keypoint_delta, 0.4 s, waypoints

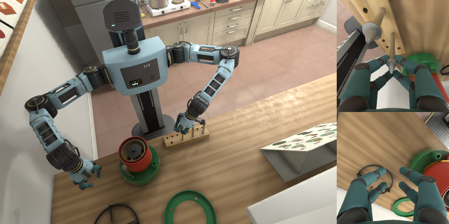R -391 724 243, 1 100 0, 54 0 84, 26, tips 18 -21 131, 19 21 131, -19 21 131, -19 -21 131. L -12 782 509, -43 90 5, -11 0 -99, 6, tips 19 9 130, 19 -13 131, -19 -4 131, -19 6 130. Base. Camera 1650, -7 78 62, 100 9 0

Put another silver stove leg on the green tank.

R500500500497500496502500504t500499500i500501500m500500500r500500500 L497453497501500506500500495t500494498i500512495m500511495r500491496 B500500500
